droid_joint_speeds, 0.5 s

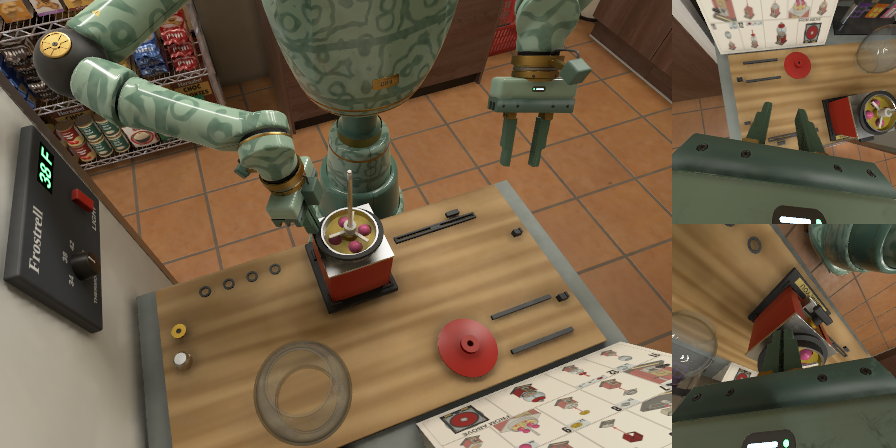R joints 69 64 -89 119 92 -75 20, 385 -246 174, 14 21 -97, -85 53 0, 3. L joints 117 30 -128 122 71 -56 -79, 461 89 291, 52 -22 -83, -38 -92 1, 34. Torso joints 506. Base. Camera 787 -321 792, -53 16 -84, 34 94 -4

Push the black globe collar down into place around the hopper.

[0.21, -0.07, 0.03, -0.20, 0.52, -0.21, -0.88, 0.81, 0.00, 0.00, 0.00, -0.01, 0.00, 0.00, 0.00, 0.69, 0.001, 0.000, 0.000, 0.000]
